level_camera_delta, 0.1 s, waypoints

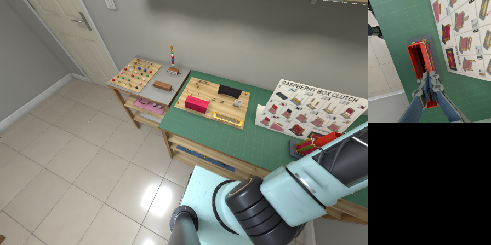R 755 485 220, 0 100 0, 40 0 92, 1. Base. Camera 720, 0 85 52, 100 0 0

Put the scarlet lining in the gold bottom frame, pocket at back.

R500506500501500500499 B500500500
